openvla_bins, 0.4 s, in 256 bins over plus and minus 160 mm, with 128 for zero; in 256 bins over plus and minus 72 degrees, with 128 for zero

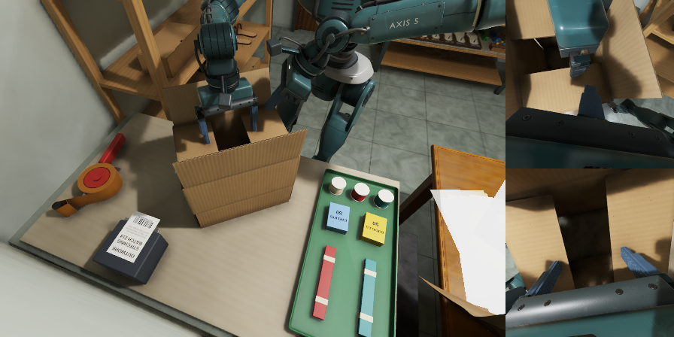R -54 -91 617, 5 69 72, -94 28 -20, 110. L 43 -156 615, -52 45 73, 11 -80 58, 0. Base. Camera 682, -1 -59 -81

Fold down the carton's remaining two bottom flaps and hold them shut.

128 128 128 128 128 128 255 131 130 75 128 127 126 0 128 128 128
